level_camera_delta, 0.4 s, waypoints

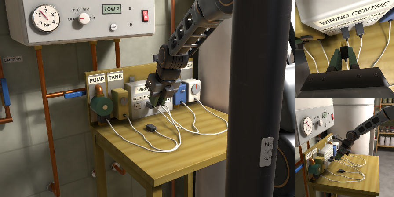R 24 292 933, -25 84 48, 89 0 46, 20. Camera 383, -1 30 96, 100 3 0

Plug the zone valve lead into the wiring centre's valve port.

R460521508499492500480
